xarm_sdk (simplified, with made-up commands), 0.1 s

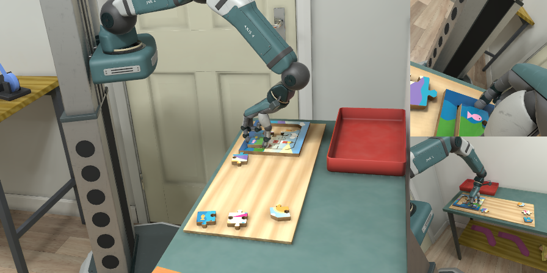R 437 -283 35, -9 -7 -99, -73 68 2, 29, tips 15 17 124, 15 77 126, 6 44 69. Camera 304 -1659 699, -1 91 -42, 99 -4 -10
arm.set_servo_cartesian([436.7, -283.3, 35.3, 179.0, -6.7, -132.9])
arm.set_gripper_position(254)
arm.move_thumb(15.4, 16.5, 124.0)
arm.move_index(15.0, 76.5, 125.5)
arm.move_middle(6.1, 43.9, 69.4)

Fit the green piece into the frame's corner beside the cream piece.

arm.set_servo_cartesian([436.2, -282.5, 36.2, 179.0, -6.7, -132.9])
arm.set_gripper_position(125)
arm.move_thumb(15.3, 19.6, 123.7)
arm.move_index(15.2, 73.0, 125.2)
arm.move_middle(6.0, 43.9, 69.8)
